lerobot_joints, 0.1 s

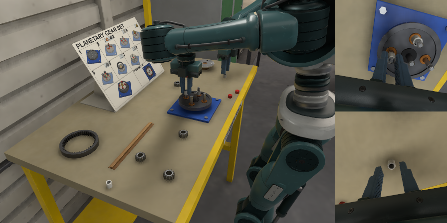R joints 62 73 -93 124 -114 71 -117, 323 -300 41, 1 0 -100, -14 -99 0, 32. L joints 82 15 -104 97 80 -76 -6, 399 5 71, 0 0 -100, -100 0 0, 15. Torso joints 491. Base. Camera 58 828 563, 39 -74 -55, -90 -44 -4
{"right_j1.pos": 62.3, "right_j2.pos": 73.2, "right_j3.pos": -92.6, "right_j4.pos": 124.0, "right_j5.pos": -114.3, "right_j6.pos": 70.7, "right_j7.pos": -116.8, "right_grip.pos": 29, "left_j1.pos": 81.6, "left_j2.pos": 15.1, "left_j3.pos": -103.6, "left_j4.pos": 97.0, "left_j5.pos": 79.9, "left_j6.pos": -75.6, "left_j7.pos": -5.7, "left_grip.pos": 14, "t1.pos": 491.5, "forward.pos": 0.0, "left.pos": 0.0, "turn_left.pos": 0.0}

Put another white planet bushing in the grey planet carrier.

{"right_j1.pos": 62.3, "right_j2.pos": 73.2, "right_j3.pos": -92.6, "right_j4.pos": 124.0, "right_j5.pos": -114.3, "right_j6.pos": 70.7, "right_j7.pos": -116.8, "right_grip.pos": 29, "left_j1.pos": 81.0, "left_j2.pos": 15.0, "left_j3.pos": -103.9, "left_j4.pos": 96.6, "left_j5.pos": 79.3, "left_j6.pos": -75.1, "left_j7.pos": -5.8, "left_grip.pos": 6, "t1.pos": 491.5, "forward.pos": -0.1, "left.pos": 0.0, "turn_left.pos": 0.0}
